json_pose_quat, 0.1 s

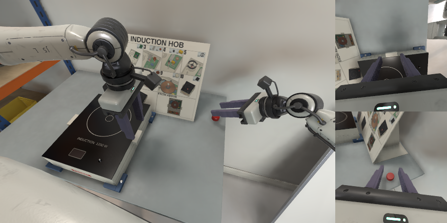R 595 -9 62, 31 70 -64, 91 -41 -1, 50. L 362 225 124, 1 -2 -100, -99 -11 -1, 62. Base. Head 22 48. Camera 144 29 497, 62 25 -74, 37 -93 0
{"right": {"position": [0.595, -0.009, 0.062], "rotation": [0.231, -0.762, -0.491, -0.353], "gripper": 0.050}, "left": {"position": [0.362, 0.225, 0.124], "rotation": [0.002, 0.744, -0.668, 0.011], "gripper": 0.062}, "base": [0.000, 0.000, 0.000], "head": [0.383, 0.837]}

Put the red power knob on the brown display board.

{"right": {"position": [0.596, -0.009, 0.062], "rotation": [0.229, -0.763, -0.491, -0.354]}, "left": {"position": [0.357, 0.246, 0.146], "rotation": [0.039, 0.759, -0.647, 0.065]}}
